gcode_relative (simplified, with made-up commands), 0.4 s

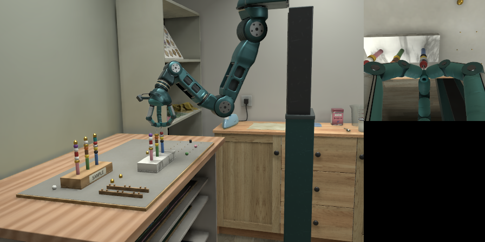R 420 226 153, 0 0 -100, -53 -85 0, 8, tips 0 -13 135, 11 6 135, -11 6 135. Base. Camera -104 1545 405, 31 -94 -16, -95 -31 -3

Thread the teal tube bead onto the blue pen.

G91 G1 X-1.1 Y0.8 Z-6.5 A0.0 B0.0 C0.0 S0.0
